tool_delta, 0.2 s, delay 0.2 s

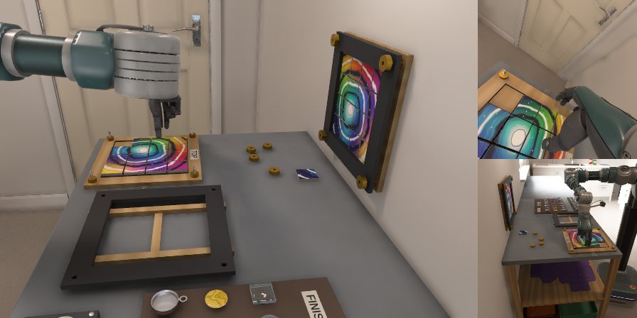R -209 393 941, 1 99 -12, -6 12 99, 81, tips 15 0 124, 24 98 125, 6 94 125, -10 40 66, -21 39 60. Base. Camera 452, 1 46 89, 100 -2 0

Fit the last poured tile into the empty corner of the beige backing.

R428462483497504536502t500498500i500498500m500502500r500500500l500500499 B500500500
